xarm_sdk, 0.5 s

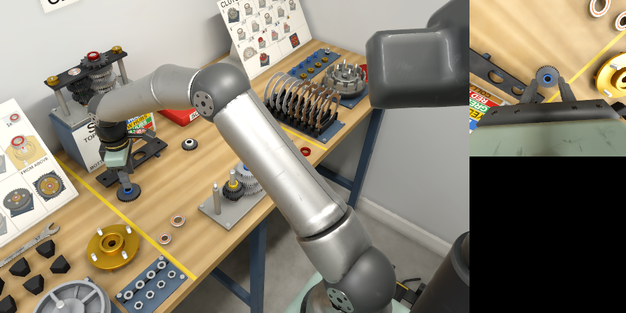R 665 45 68, -1 0 -100, -71 70 0, 42. Base. Camera -32 361 816, 49 -52 -70, -75 -66 -3
arm.set_servo_cartesian([665.0, 45.3, 68.4, 179.8, -0.5, -134.8])
arm.set_gripper_position(325)
base.move(0.0, 0.0, 0.0)

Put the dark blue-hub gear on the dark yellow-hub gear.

arm.set_servo_cartesian([673.9, 53.7, 49.9, 180.0, -0.2, -134.7])
